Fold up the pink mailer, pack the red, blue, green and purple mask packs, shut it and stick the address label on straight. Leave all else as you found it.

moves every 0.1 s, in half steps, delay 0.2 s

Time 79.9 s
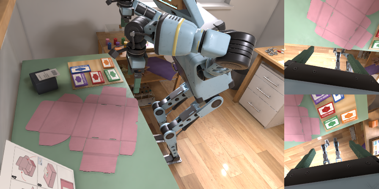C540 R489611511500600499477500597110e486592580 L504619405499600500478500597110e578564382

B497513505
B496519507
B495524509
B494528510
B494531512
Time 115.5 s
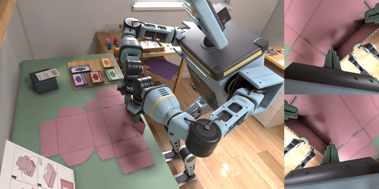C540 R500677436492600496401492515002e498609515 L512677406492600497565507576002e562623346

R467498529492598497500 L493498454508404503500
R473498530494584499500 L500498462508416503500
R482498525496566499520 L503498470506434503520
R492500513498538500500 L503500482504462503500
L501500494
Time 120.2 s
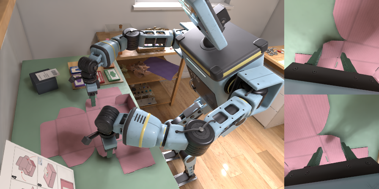C540 R454682441503600492463509593061e499619506 L482683371497600509463491592061e560628349

R519482454496498499495 L480480548504502501495
R520494450492498497500 L480492551508502503500
R523504447489498494487e506502477 L479502555514502504484
R520520449481500491500e502512490 L480520551519502505500
R517534454478500488493 L480534548525502508494
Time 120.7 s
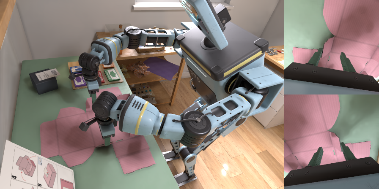C540 R457673433503600491463509593057e500615500 L479673379496600508462491592058e556623355

R514546462474500486500 L484546540529500509500
R513556466474500486500 L487556534529500509500
R508562473476500488500 L488562526527500508500
R509532467473500492500 L483530532526500512500
R511520480481500495500 L492520523517500507500
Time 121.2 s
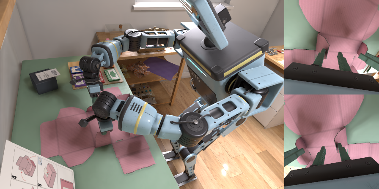C540 R462677421511596473465529589040e500620499 L475678390489595528464470588040e555629356

R508522489 L498524514
R501516494 L497516506
hold
R500502500
hold
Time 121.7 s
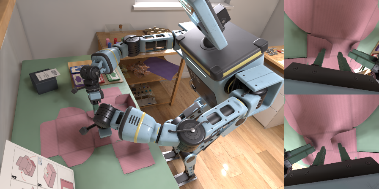C540 R464684416516591460466543584040e500627500 L472684396485590540467457584040e556635356

L500502500
hold
hold
hold
hold
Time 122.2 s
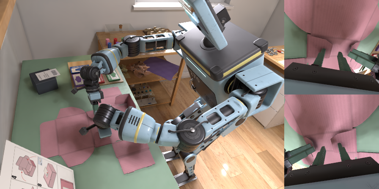C540 R464684416515591460466543584040e500627500 L472684395485590540466457584040e556635356

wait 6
R500502500
hold
hold
hold
R497490506506500501506 L504484490492500497506
R494478513512500504516 L510468477485500494516
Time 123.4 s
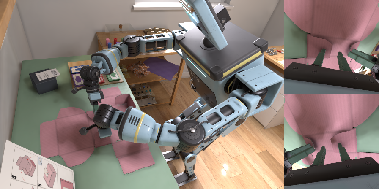C540 R464684416515591460466543584040e500627500 L472684395485590540466457584040e556635356

R488464526517500507500 L519452456471500489500
R486458538525500510496 L526444439460500484494
R483456546530500513500 L530432440458500483500
R481458546532498513500 L536430453464500484500
R481456544533498509500 L551434474475500490500
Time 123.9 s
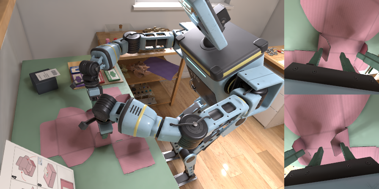C540 R462677421511595472465530589056e500620500 L476675387492597521464477590053e555626355

R482454536530500505500 L561442495487500494500
R485468520525500496500 L552456504494500497500
R487484508518500489500 L536470506496502497500
R492496501509500491500 L518486503
R498500500 L506496501
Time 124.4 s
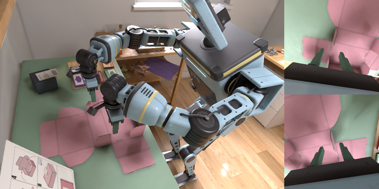C540 R457666432505600499463503593050e503611492 L489659381499600501462499593050e559615349

hold
hold
hold
hold
R500520500500498498476
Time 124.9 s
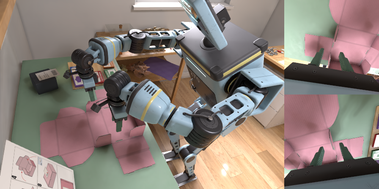C540 R456666432509600504463500593050e505612484 L491657381500600500463500593050e560614348

R500542500501498496500
R500556498503500496500
R498554498503500496500
R500544498
R502528500500500498500
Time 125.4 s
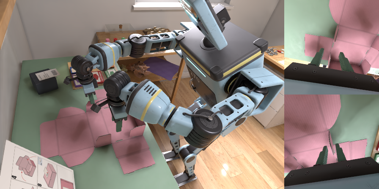C540 R456673432511599504463500593026e507617481 L491657381500600500463500593050e560614348

R500512502
hold
hold
R500500500500500500474
hold
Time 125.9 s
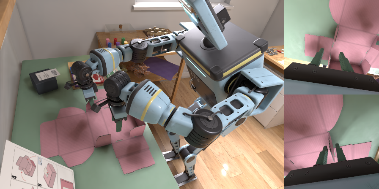C540 R456680432513599505462500593026e509621477 L491657381500600500463500593050e560614348

hold
hold
hold
hold
R498498500499500506500
R502496500496500512500
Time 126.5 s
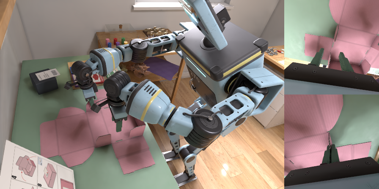C540 R456680432513599505462500593002e509621477 L491657381500600500463500593050e560614348

R506496503494500513500
R508496503494500513500
R508494503491500519500
R510494504490500527500
R511492506487500530500e484466576
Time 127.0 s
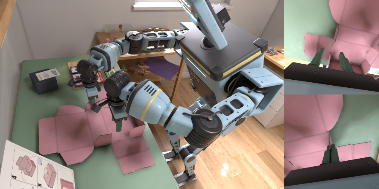C540 R457679432502600501462500593002e502617491 L491657381500600500463500593050e560614348

R513494506487500532500e489470569
R517494507484500538500e493470570
R521494507483500546500e497474570
R525496510480498551500
R527500510479498555500
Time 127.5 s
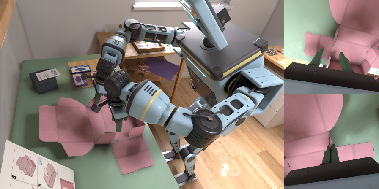C540 R461676434471595489463500593002e499610511 L491657381500600500463500593050e560615348

R521498507484498540500 L493512503503500492500
L485530506507498481484
R500502500497500504500 L481548507510498477500
L485556506509500481500
L491560503506500489500
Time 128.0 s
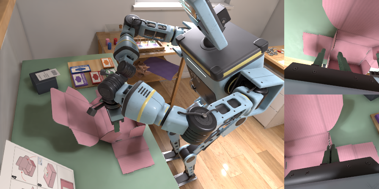C540 R466676436444579477462500593002e499607522 L489661382509600504462500593034e557616352

L496560501501500496500
L498550500
L500534500500500500466
L500518500
hold
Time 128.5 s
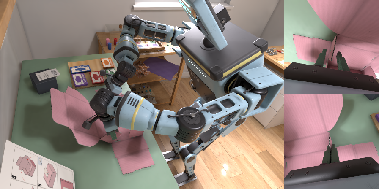C540 R466676436444579477462500593002e499608522 L487676383517598507462500593034e553623359

hold
hold
hold
hold
R500500500500500502538
hold
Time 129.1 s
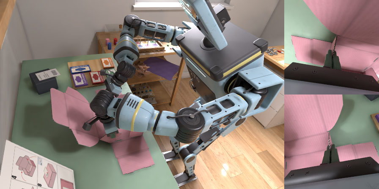C540 R465676435443579477462500592002e499608522 L488677383517598507463500593002e553624359

hold
hold
hold
hold
hold
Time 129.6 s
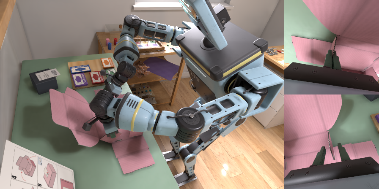C540 R465676435443579476462500592040e499608522 L488677383517598507463500593002e553624359

R513482506
R534456515500502498470
R544440539494504487500
R542440569487508468500
R531448598478514448500
R521460611471516437497
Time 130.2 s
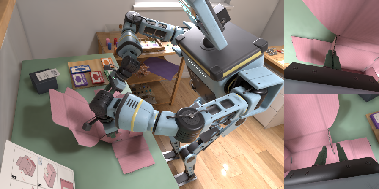C540 R471668439446580476463503593024e500603527 L488677382517598507463500593002e553624359

R505478596472512445500e545522625 L504502503494500513500
R489494571476508462500e537524585 L512504504487500528500
R481504554480506473500e529524559 L518506503486498538500
R475508557480506475500 L519508505483498544500
R471508568476508472500 L519510509480500550500
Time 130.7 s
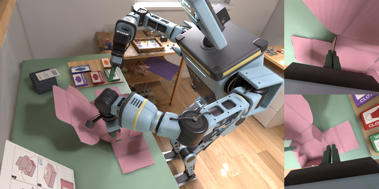C540 R475660464481590460482537591005e509605559 L488677383507600502463501593002e556624353

R470516574472506473500 L523514510477502553500
R471526570469504479500 L523518510477502555500
R475530557474502488500 L519518507480500548500
R482528538481502495500 L513514506487500534500
R491518521488502500500 L506508503493500521500
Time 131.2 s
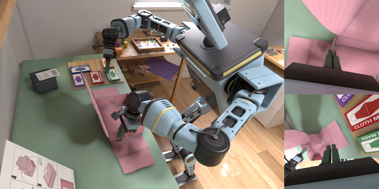C540 R468664481499580440498559580005e518615573 L494680385462591484462500593002e569626339

L502506502
hold
hold
R498502498
R489504494500496500500 L500500498508500503500
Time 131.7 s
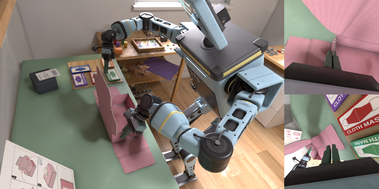C540 R465668487500574433500567574005e522619577 L496682386447582479462500593002e572629337

R479508491500494500500 L501500496515500508500
R485514492 L501500492520500511500
R497518495500498500500 L504500490524500512500
R503516492498496500500 L503500492524500512500e541504474
R507514483496490499500 L503500494521500509500e536504477
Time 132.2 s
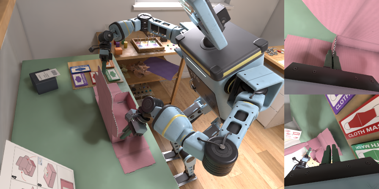C540 R462669485502574433498567574005e519619574 L496682385444582486463490592002e577631334

R516514462494484499500e483504479 L501500496517500507500
R523512443492480499507
R527510431494476499500 L500500500498500500500
R527514433498474500519 L497502504485500496500
R523512443500474500500 L495500507475500490500
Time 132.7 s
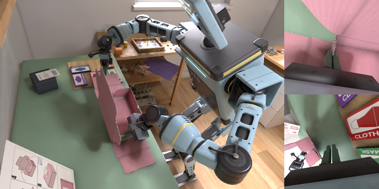C540 R466673478510571430490570570009e515621569 L497682384438579500464473589002e584632329

R520504450500476500520 L494500511470500487500
R520494452498480500500 L496500510473500490500
R520486450496482499516e480496462 L499500508479500493500
R521480447494490497500e483494467 L499500504488502496500
R523478445492496497500e488496474
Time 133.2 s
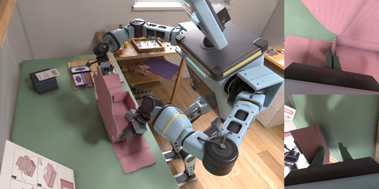C540 R472675462525570433475571566046e508624557 L496682386445582483462494592002e574629335

R525482441
R528490440
R526498439
R523504443504502503500 L500500500498500500500
R519510456524504516500 L499500504
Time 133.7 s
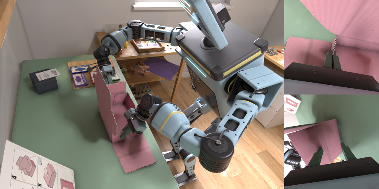C540 R478671447530567432473574561058e504623549 L496682386447582480463499593002e572629337

R513518472546506529500e481422438
R504524485554510541497
R499530492553512549492
R496534499547512552500
R493534505537510550490
